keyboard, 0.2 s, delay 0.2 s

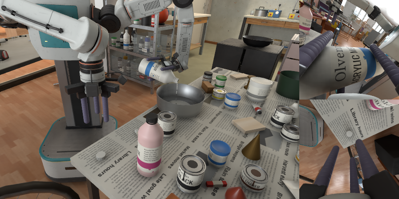R -153 346 504, 0 100 0, 94 0 -33, 52. L 38 334 939, -70 -9 -71, -48 -68 56, 107. Camera 1157, 2 48 88, 100 -5 0

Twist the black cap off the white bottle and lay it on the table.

L> x9
